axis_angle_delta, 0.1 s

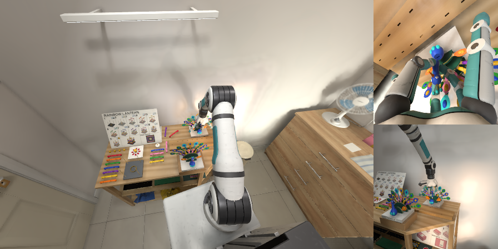R 658 -184 113, 8 -2 -100, 98 -18 8, 13, tips 0 -13 147, 100 -33 140, 9 11 147, -9 13 146, -97 -31 142. Base. Camera 18 161 938, 63 -22 -74, -32 -95 0

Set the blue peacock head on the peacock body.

position: 0.5 0.6 -0.3; rotation: 0.70 -0.12 0.70 0.6; gripper: 0.0; thumb: 0.0 0.8 -0.4; index: 0.1 0.0 -0.1; middle: -0.5 -0.6 -0.4; ring: 0.5 -0.5 -0.3; little: -0.3 -0.1 -0.2
base: 0.0 0.0 0.0
